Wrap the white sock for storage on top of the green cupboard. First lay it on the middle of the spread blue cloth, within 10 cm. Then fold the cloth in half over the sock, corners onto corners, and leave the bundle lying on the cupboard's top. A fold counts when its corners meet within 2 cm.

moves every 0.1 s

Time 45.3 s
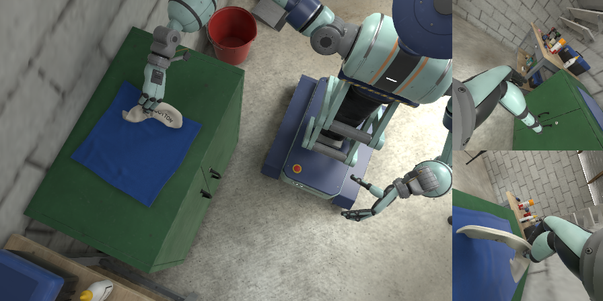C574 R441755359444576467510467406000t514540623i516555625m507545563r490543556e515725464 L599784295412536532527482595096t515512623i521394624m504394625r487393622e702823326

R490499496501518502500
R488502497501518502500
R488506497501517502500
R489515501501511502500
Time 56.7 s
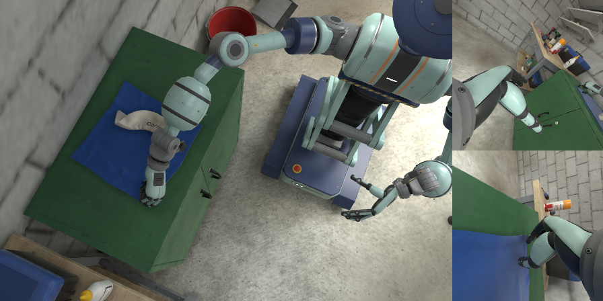C574 R439785295438576482524496403023t518520625i515573625m506543574r490540566e507729396 L599784295412536532527482595096t515512623i521394624m504394625r487393622e702823326

R506495492500498500500
R507500493t502500500i499500500
R505506498t500500499i500499500e505510479
R502507502t499501499e505509481
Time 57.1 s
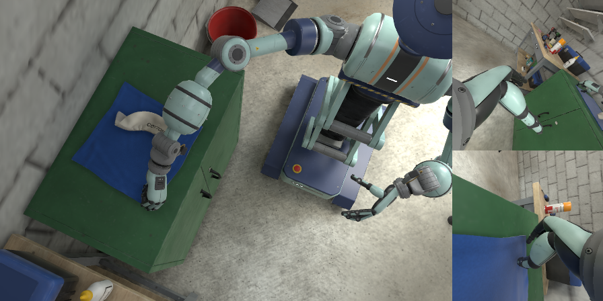C574 R441785292439576481525496403024t517519625i515574625m506543574r490540566e508729393 L599783295412536532527482595096t515512623i521394624m504394625r487393622e702823326

hold
Rt502501500
hold
hold
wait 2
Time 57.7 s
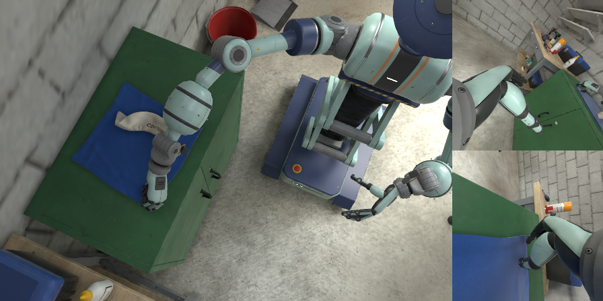C574 R441785292438576481526496403023t515520624i515573625m506543574r490540566e508729392 L600784295412536532527482595096t515512623i521394624m504394625r487393622e702823326

hold
Rt503501501
Ri499500500
Rt502502500i500497500
R501502504t501503500
R501502505t501507499i501493499m500500498r500500499
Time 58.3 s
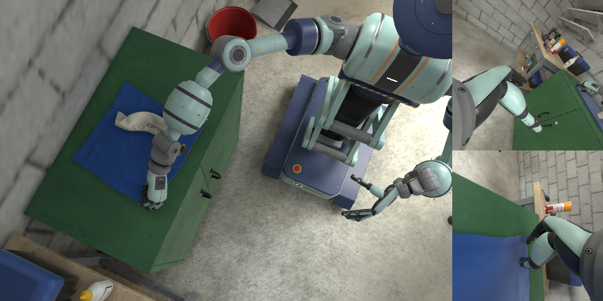C574 R441786292438576481525496403021t514522624i515572625m506543574r490540566e508728392 L599784295412536532527482595096t515512623i521394624m504394625r487393622e702823326

R500502506t502512498i501489498m500500497r500500497
R501501506t502512498i501489498m500500497e498515492
R501501505i501491498m500500497r500500497
R501501506t502507499i501494499m500500497r500500497
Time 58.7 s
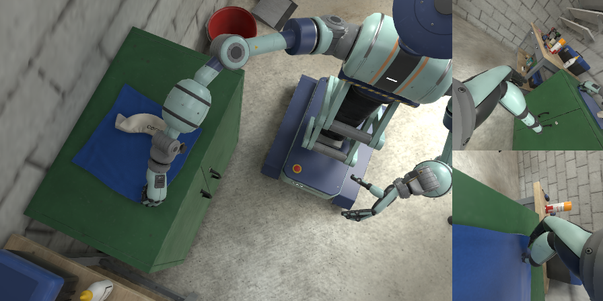C574 R440786294439576480525496403004t514533622i516560623m506543570r490540562e507729394 L599784295412536532527482595096t515512623i521394624m504394625r487393622e702823326

R501500506t502505499i500495499m500500497
R501500506t502505499m500500497r500500497
R501500506t502504499i500496499m500500497r500501497
R501499506t502504500m500500497
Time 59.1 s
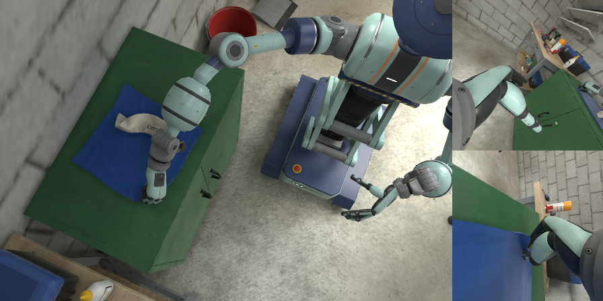C574 R440786295439576480526496403000t514537622i516557623m506543566r490541559e507729396 L599784295412536532527482595096t515512623i521394624m504394625r487393622e702823326

R501499506i501497500m500500497r500501498
R501500506i500497500m500501498r500501498
R501500507t502504499i501495499
Ri501494499m500501499r500501499
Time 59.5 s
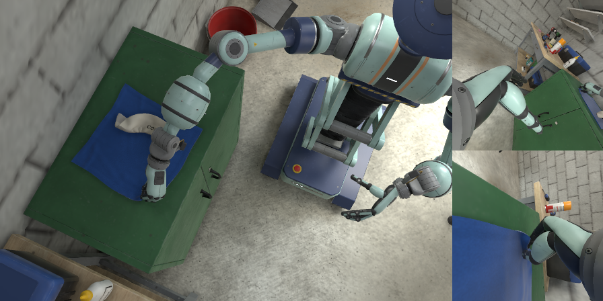C574 R440786296439576480526496403000t514538622i516557623m506544563r490542556e506729397 L599784295412536532527482595096t515512623i521394624m504394625r487393622e702823326

R501499505t502505499m500501499r500501499
hold
R501500503t501506499i500494498
hold
Ri501493498
Rt502506498
R502496503500502500500
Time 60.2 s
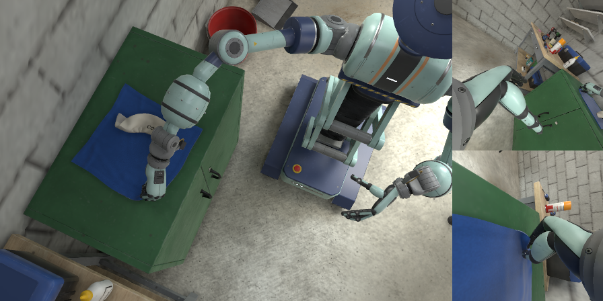C574 R440786297439576480526496403000t514539623i516556624m506545562r490543556e506729397 L599784295412536532527482595096t515512623i521394624m504394625r487393622e702823326

R503487503500506500500t502507498i501492498
R504477504500511500500e512484483
R506466506500516500500e518474481
R508462509500518500500t502509497e523468479
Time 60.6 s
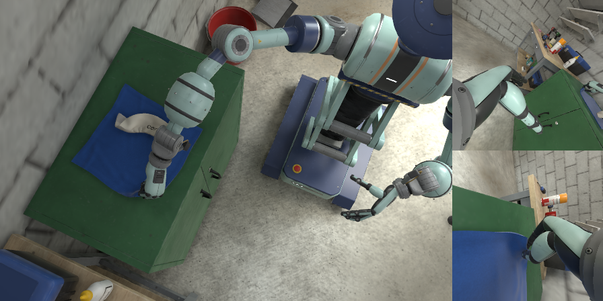C574 R440778298437577490511496401000t514538623i516555624m506545562r490543556e511719396 L599784295412536532527482595096t515512623i521394624m504394625r487393622e702823326

R509461512499519501500i501492497e527466478
R510465515499519500500e524473483
R512470517500518500500e515484492
R512472518500518500500e507491499
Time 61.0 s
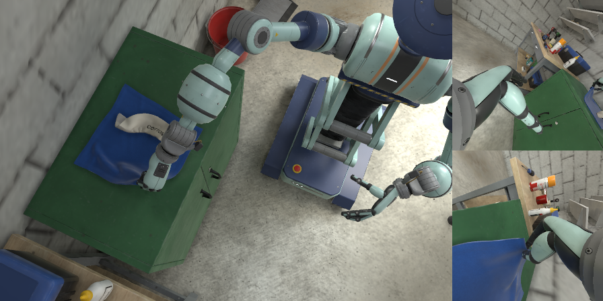C574 R444763304436577506485495401000t514538623i516554624m506545562r490543556e521702394 L599784295412536532527482595096t515512623i521394624m504394625r487393622e702823326

R513475522499519500500e504494502
R514476525499519500500e504494503
R516480527499519500500e504495502
R517484528499519500500e504495500
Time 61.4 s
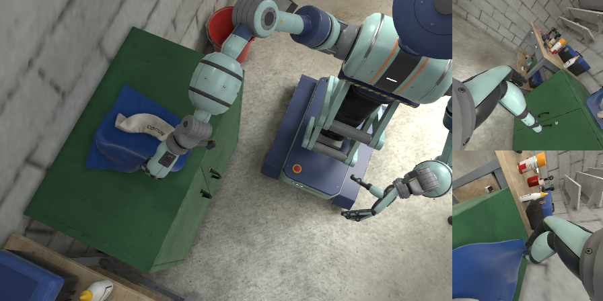C574 R449754314440577522458494409000t513538623i516554624m506545562r490543556e524696401 L599784295412536532527482595096t515512623i521394624m504394625r487393622e702823326

R517489529500519500500e501499500
R518493531500520500500e497502501
R518498531499520499500e494506501
R517502531499519499500e492509499
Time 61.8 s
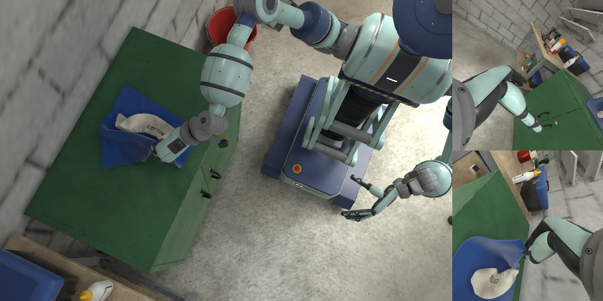C574 R457751327449578536435492425000t513537623i517554624m506545562r490543556e524694408 L599784295412536532527482595096t515512623i521394624m504394625r487393622e702823326

R517507531500519499500e490513497
R517512530500519499500e487516494
R516516528500520499500e486519491
R514519527500519499500e485520489
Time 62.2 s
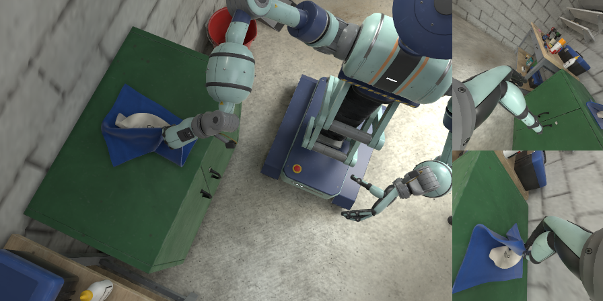C574 R464755339461579548416492446000t513537623i517553624m506545562r490543556e519698413 L599784295412536532527482595096t515512623i521394624m504394625r487393622e702823326

R511519522501516499500e487520487
R509515518501513499500e489518486
R505509511500507500500e494512485
R502503505500503500500
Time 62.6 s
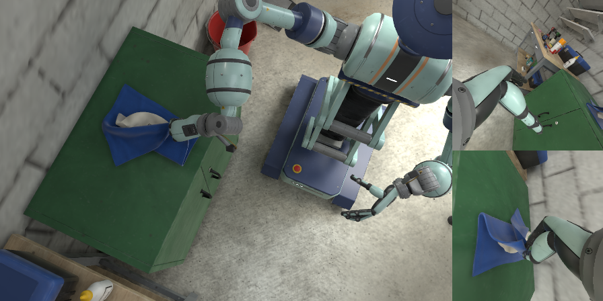C574 R468761346471579554408492462000t513537623i517553624m506545562r490543556e514704414 L599784295412536532527482595096t515512623i521394624m504394625r487393622e702823326

hold
hold
hold
hold
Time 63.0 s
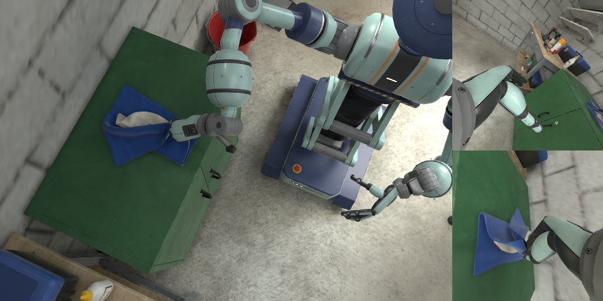C574 R468762346472579555408493462000t513537623i517553624m506545562r490543556e514704413 L599784295412536532527482595096t515512623i521394624m504394625r487393622e702823326

R501499502
R502499502
hold
hold
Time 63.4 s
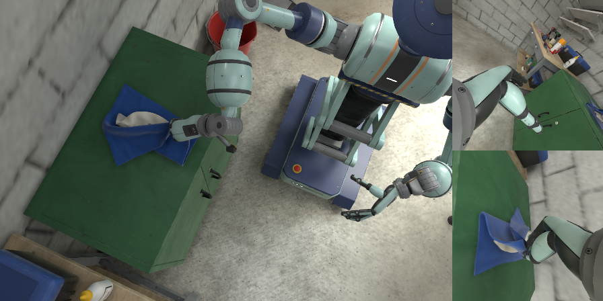C574 R468762346472579555408493462000t513537623i517553624m506545562r490543556e514704413 L599784295412536532527482595096t515512623i521394624m504394625r487393622e702823326

hold
hold
hold
R504509502
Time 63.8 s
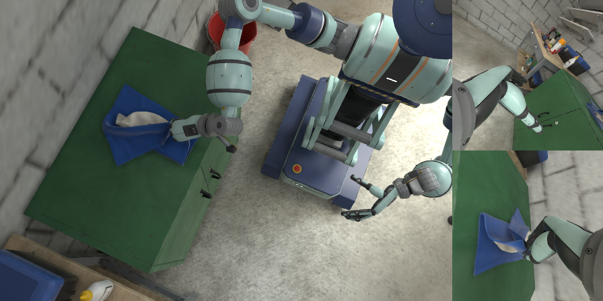C574 R468762346472579555408493462000t513537623i517553624m506545562r490543556e514704413 L599784295412536532527482595096t515512623i521394624m504394625r487393622e702823326

R507519503
R508525503
R508526503
R507526503
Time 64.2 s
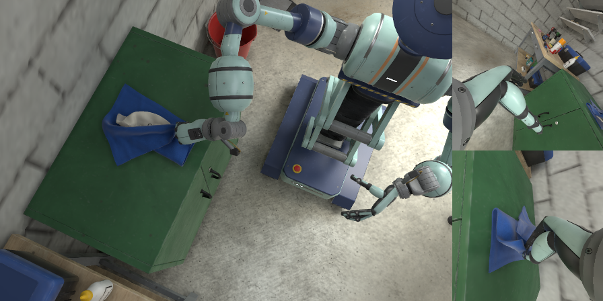C574 R471772346471579555408493462000t513537623i517553624m506545562r490543556e513707412 L599784295412536532527482595096t515512623i521394624m504394625r487393622e702823326

R506523503
R504521503
R503518502
R502510502
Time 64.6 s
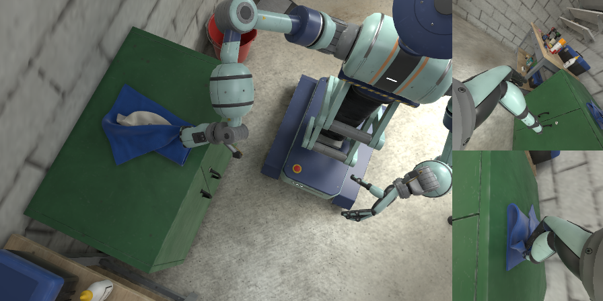C574 R473781347471579555408493462000t513537623i517553624m506545562r490543556e512710409 L599784295412536532527482595096t515512623i521394624m504394625r487393622e702823326

hold
R501499502
hold
hold
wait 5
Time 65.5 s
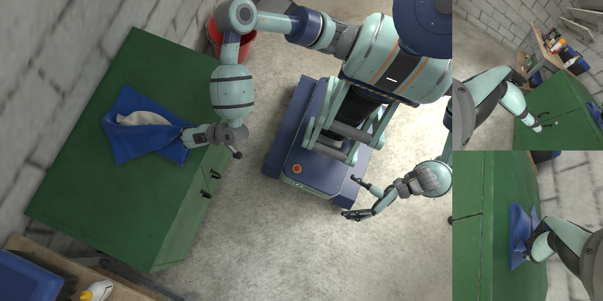C574 R473782347472579555408493462000t513537623i517553624m506545562r490543556e511710409 L599784295412536532527482595096t515512623i521394624m504394625r487393622e702823326

hold
hold
hold
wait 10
R500495497
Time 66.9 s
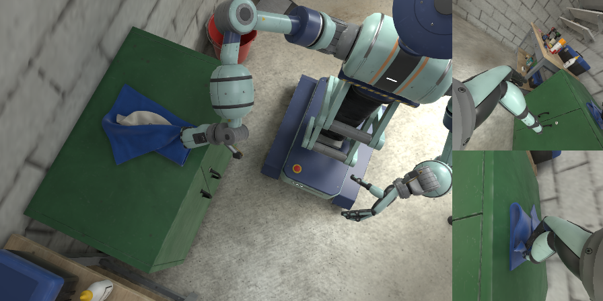C574 R473782347472579555408493462000t513537623i517553624m506545562r490543556e511710409 L599784295412536532527482595096t515512623i521394624m504394625r487393622e702823326

R500492493
R500498492
R500505494
R500506498
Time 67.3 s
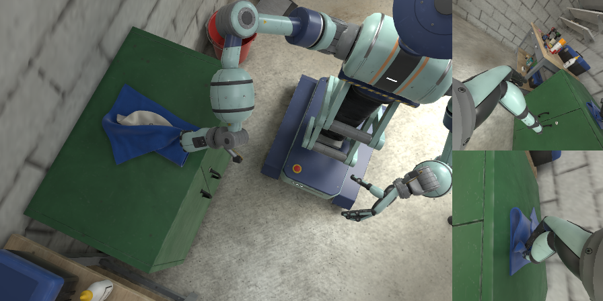C574 R473782343472579555408493462000t513537623i517553624m506545562r490543556e512710405 L599784295412536532527482595096t515512623i521394624m504394625r487393622e702823326

hold
hold
hold
hold
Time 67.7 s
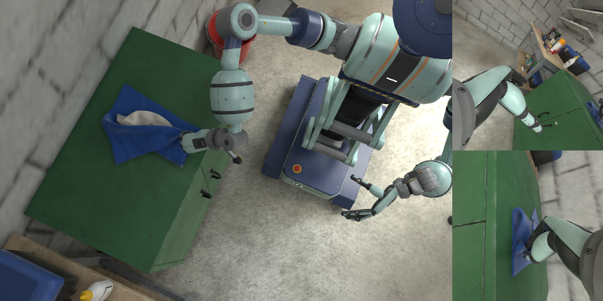C574 R473783343472579555408493462000t513537623i517553624m506545562r490543556e512710405 L599784295412536532527482595096t515512623i521394624m504394625r487393622e702823326

hold
hold
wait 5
R502499502
Ri501494498
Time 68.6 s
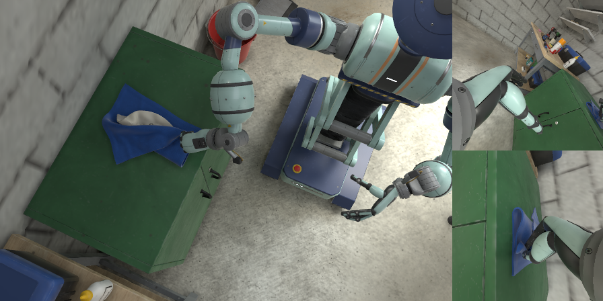C574 R473783343472579555408493462000t513537623i517553624m506545562r490543556e512710405 L599784295412536532527482595096t515512623i521394624m504394625r487393622e702823326

R503498503t503506498i501497499m500500502r500499502
R503498503t503501500i500503501m500499507r500499505
R503498503t502494501i498509501m500500507r500499507
R503499503t502496501i498507501m500499509r500500507
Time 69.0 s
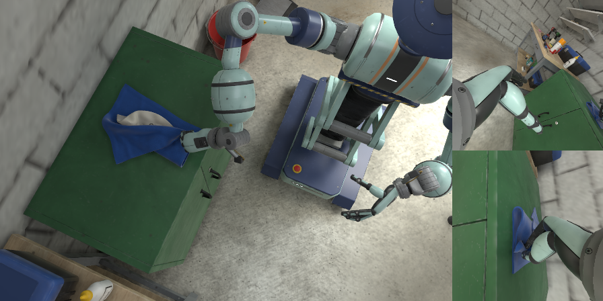C574 R474782343471579555408493462002t515535624i516559625m506544569r490541561e512710405 L599784295412536532527482595096t515512623i521394624m504394625r487393622e702823326

R504499503t501493501i498508501r500499505
R505499505500500499500t500494500r500499504
R509499509502500496500t500496500r500499502
R512499514503500493500
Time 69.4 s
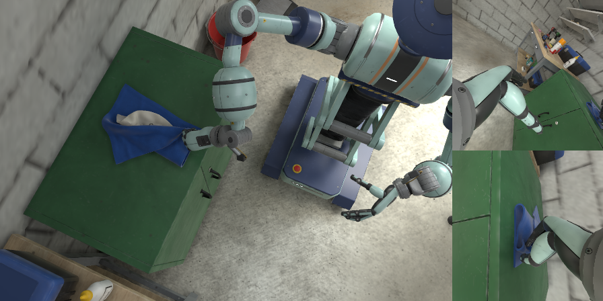C574 R476782345473579556408495462010t515529624i515564626m506543574r490540566e512709407 L599784295412536532527482595096t515512623i521394624m504394625r487393622e702823326

R514498516503500492500i500501500
R514499517503500492500
R513500515504500492500
R511499513503500493500
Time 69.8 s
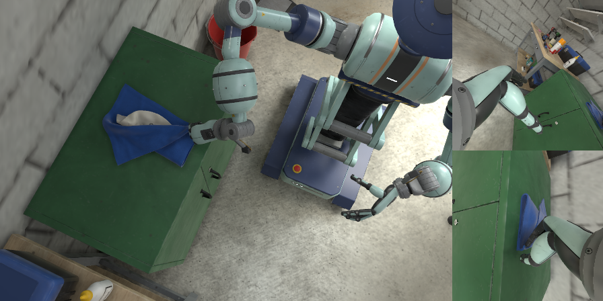C574 R483782352483579560408510462011t515528624i515565626m506543574r490540566e511709412 L599784295412536532527482595096t515512623i521394624m504394625r487393622e702823326

R506490508
R499480502t500499500i500501500
R485475493500498500500t500498500i500502500
R470475485500496501500t500499500i500501500
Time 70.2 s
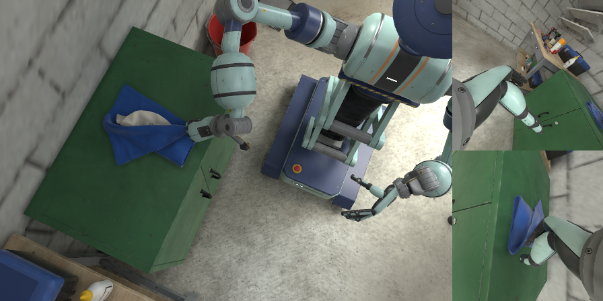C574 R480774350484579559409511460012t515527624i515566626m506543574r490540566e512708415 L599784295412536532527482595096t515512623i521394624m504394625r487393622e702823326

R459479480500494501500t500498500i500503500
R455482479499492502500t500499500i500501500
R455486482499489503500t500497500i500503500
R455488485498485504500t500499500i500501500
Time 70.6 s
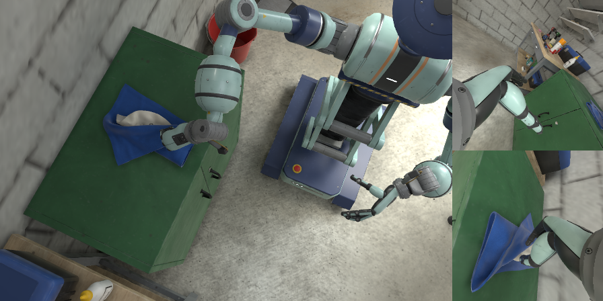C574 R460768341474579556415509448016t515525624i515568626m506543574r490540566e512709410 L599784295412536532527482595096t515512623i521394624m504394625r487393622e702823326

R459493490498483504500t500497500i499503500
R463496494497482504500t500499500i499501500
R466499496497481504500t500497500i500503500
R467499497497480504500t500499500i500501500
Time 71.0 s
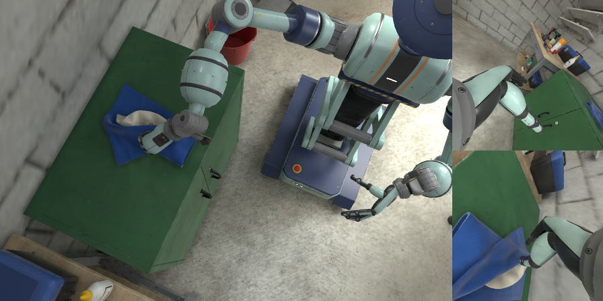C574 R444766337457578544431503428019t515523624i515571626m506543574r490540566e509713414 L599784295412536532527482595096t515512623i521394624m504394625r487393622e702823326

R468500498497481504500t500497500i500503500
R466502498497482504500t500499500i500501500
R465508497498484503500t500498500i500502500
R465513496498486503500
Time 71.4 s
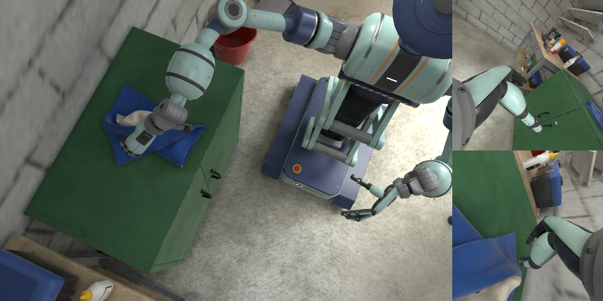C574 R428768335444577530451498413021t514521624i515573626m506543574r490540566e506719418 L599784295412536532527482595096t515512623i521394624m504394625r487393622e702823326

R469518496499491502500
R475522497
R481521497
R487516498
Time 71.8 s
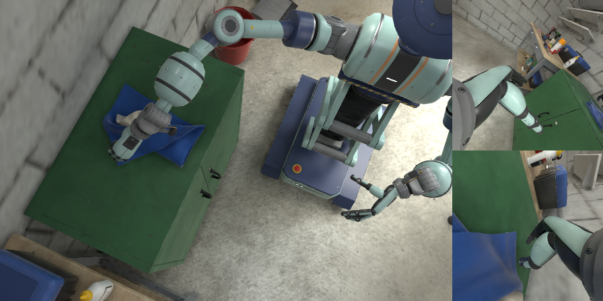C574 R417777332442577526456497410022t514521624i515573626m506543574r490540566e504726411 L599784295412536532527482595096t515512623i521394624m504394625r487393622e702823326

R494508500
R500502502
hold
hold
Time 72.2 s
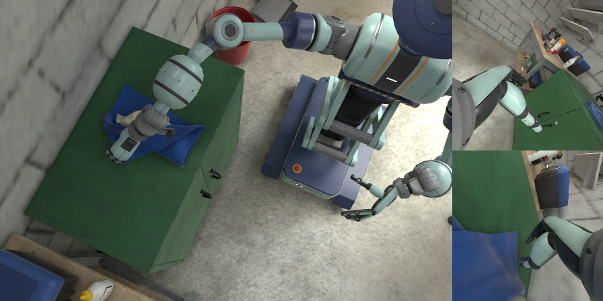C574 R415778332441577526456497410022t514521624i515573626m506543574r490540566e504727409 L599784295412536532527482595096t515512623i521394624m504394625r487393622e702823326

hold
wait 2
R502499502
hold
hold
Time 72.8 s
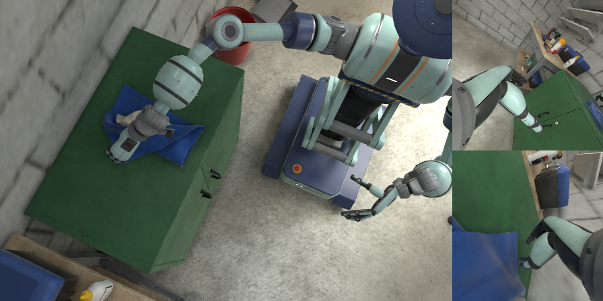C574 R415779332441577526456497410022t514521624i515573626m506543574r490540566e504727408 L599784295412536532527482595096t515512623i521394624m504394625r487393622e702823326

hold
R505503497500499500500
R506508492500498500500
R506511491500498500500
R505511494500498500500
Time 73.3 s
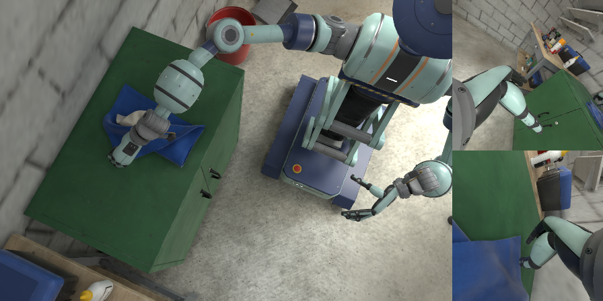C574 R416782328441577525458497409022t514521624i515573626m506543574r490540566e504729406 L599784295412536532527482595096t515512623i521394624m504394625r487393622e702823326

R504511499
R503510502
hold
R502501503t501499500
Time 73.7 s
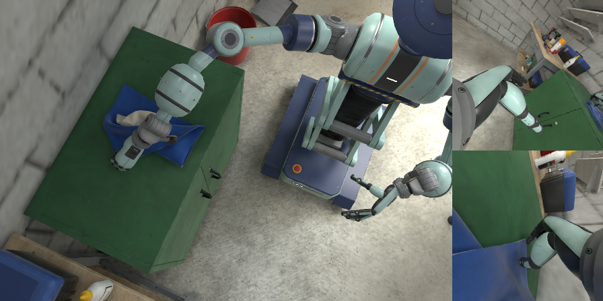C574 R417786327441577524459497409022t514521624i515573626m506543574r490540566e504730405 L599784295412536532527482595096t515512623i521394624m504394625r487393622e702823326

hold
hold
Rt502499500
Rt503499501
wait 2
Ri500501499
Rt503499500
Rt502502500i500498500
R502501505t501505499i500495500r500500499
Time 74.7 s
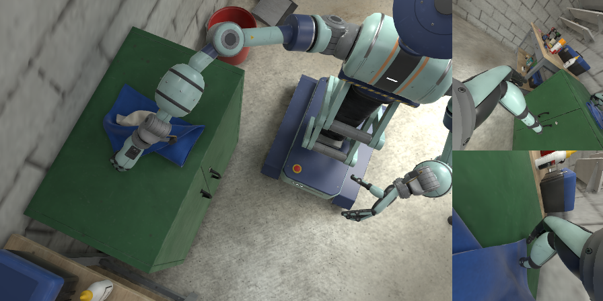C574 R417786327441577524459497409022t514521624i515573625m506543574r490540566e504730404 L599784295412536532527482595096t515512623i521394624m504394625r487393622e702823326

R503501506t502510498i501491499m500500497r500500497
R503501506t502513498i501489498
R503500506i501491498m500500497r500500497
R504500506t502507499i501494499m500500497r500500497
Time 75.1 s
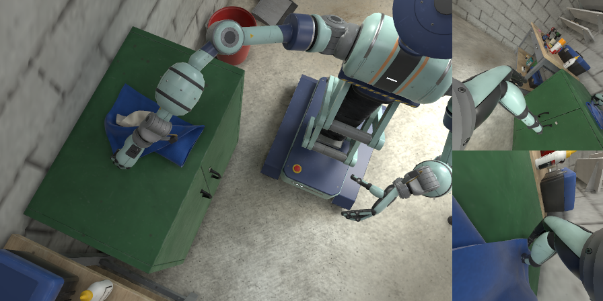C574 R417786328441577524459497409006t514532623i516562624m507543571r490540563e504730406 L599784295412536532527482595096t515512623i521394624m504394625r487393622e702823326

R504500506t502505499i501495499m500500497
R503500506t501505499i500496499m500500497r500500497
R503500506i500496500m500500497r500501497
R503500506t501503500i500497500m500500497
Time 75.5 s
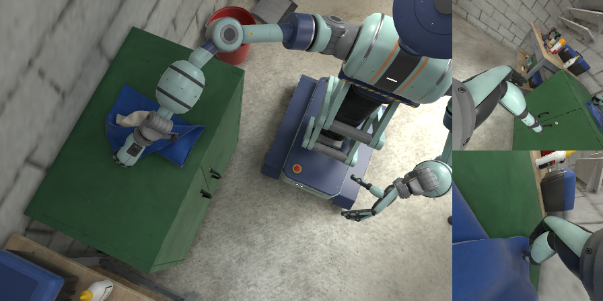C574 R418786329441577524459497409000t515538622i516558623m507543567r490541559e504729408 L599784295412536532527482595096t515512623i521394624m504394625r487393622e702823326

R503500506t501503500i500496500m500500497r500501497
R503500506t501504500i500496499
R503500505t501504499i500495499m500501498r500501498
R503500505t501505499i501494499
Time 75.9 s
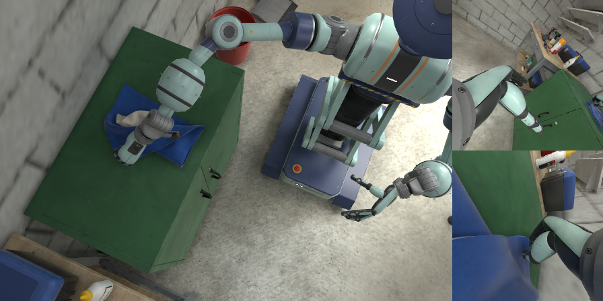C574 R418786331441577524459497409000t515539622i516557624m507544564r490542556e503729410 L599784295412536532527482595096t515512623i521394624m504394625r487393622e702823326

R503500505m500501499r500501499
R502500505t501506499i501493498m500501499
hold
Ri501493498
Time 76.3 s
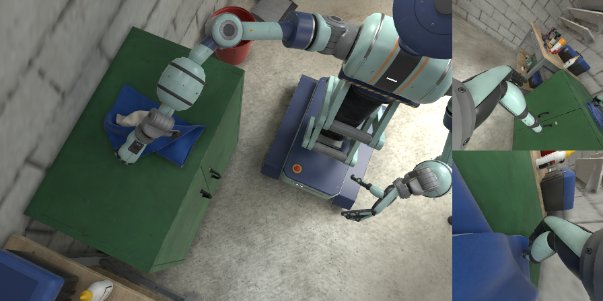C574 R419786331441577524459497409000t514539623i516557625m507545562r490543555e503729411 L599784295412536532527482595096t515512623i521394624m504394625r487393622e702823326

Rt501507498i501492498
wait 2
R502491505499498500500t502508498i502491497
R502481507499495500500
R501469511498493500500
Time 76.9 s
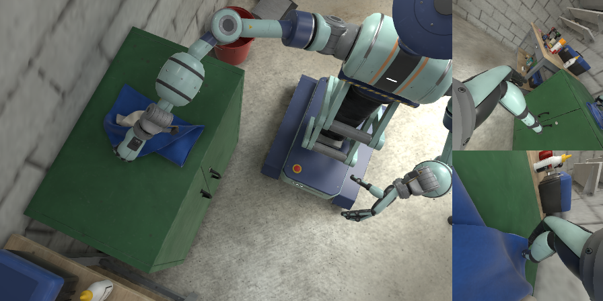C574 R418781332440577520463496407000t515539623i517557625m507545562r490543555e503728414 L599784295412536532527482595096t515512623i521394624m504394625r487393622e702823326

R502461515498491500500t501509497i501491497
R502460522498490500500
R501463528498490499500
R501469533498490499500
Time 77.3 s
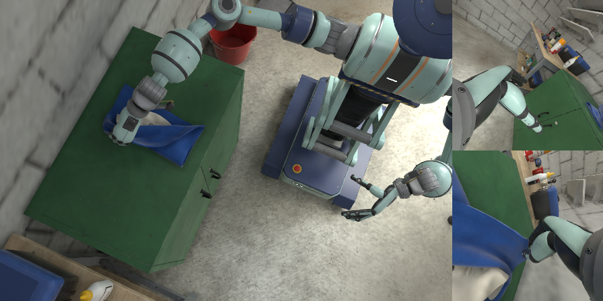C574 R418765341438578509477493403000t515539623i516557625m507545562r490543555e503728427 L599784295412536532527482595096t515512623i521394624m504394625r487393622e702823326

R501473537498490499500
R501480541498490499500
R501487545498489499500
R501496546498489499500
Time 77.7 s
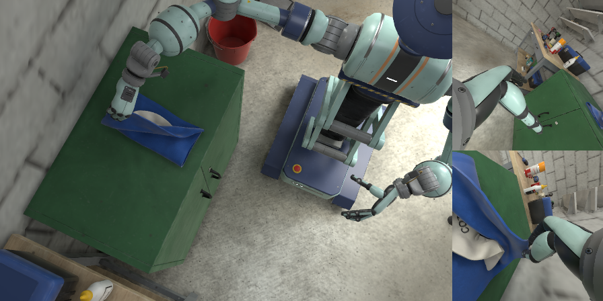C574 R418757358438578496493489401000t515539623i516557625m507545562r490543555e503738443 L599784295412536532527482595096t515512623i521394624m504394625r487393622e702823326

R501504546498490499500
R501512544498490500500
R502518539499490500500
R502518531499491499500
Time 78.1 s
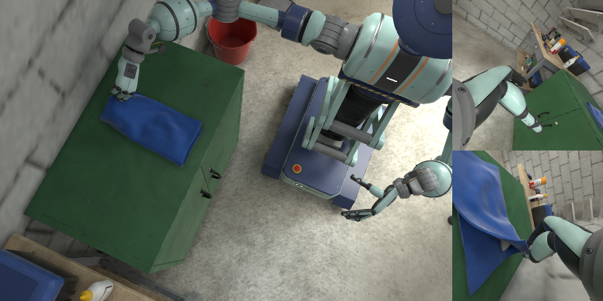C574 R418763375439578484508486401000t515539623i516557625m507545562r490543555e505755452 L599784295412536532527482595096t515512623i521394624m504394625r487393622e702823326

R502515522500494499500
R502508511500497500500
R503502504
hold
hold
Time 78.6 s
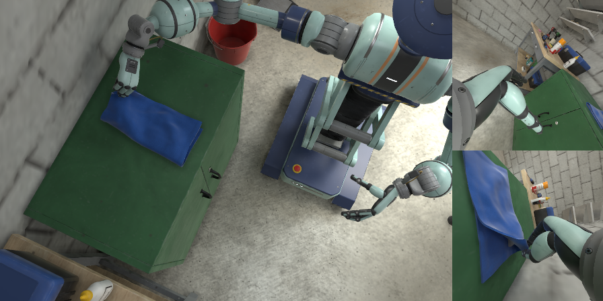C574 R418766378440578481512486402000t515540623i516557625m507545562r490543555e506760454 L599784295412536532527482595096t515512623i521394624m504394625r487393622e702823326

hold
hold
hold
R503498501
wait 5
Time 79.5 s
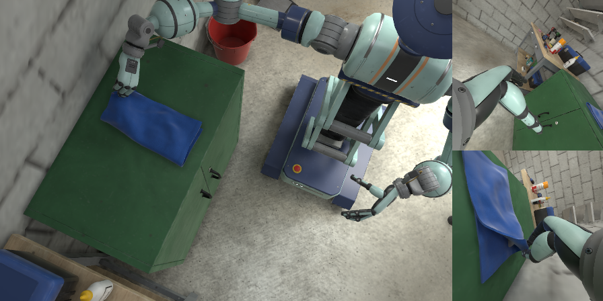C574 R418766378440578481512486402000t515540623i516557625m507545562r490543555e506760454 L599784295412536532527482595096t515512623i521394624m504394625r487393622e702823326

R501506505
R499514508
R497520510e500495501
R496522510
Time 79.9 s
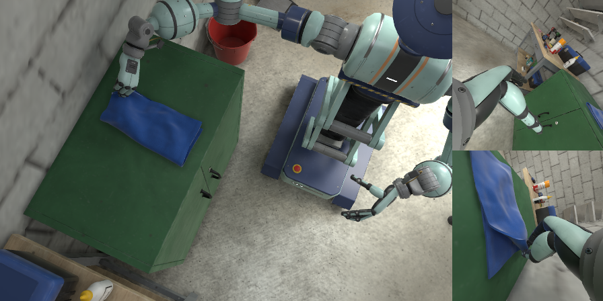C574 R417771381440578481512486402000t516540623i516557625m507545562r490543555e506762455 L599784295412536532527482595096t515512623i521394624m504394625r487393622e702823326

R498521509
R499519507
R500516505
R501514505
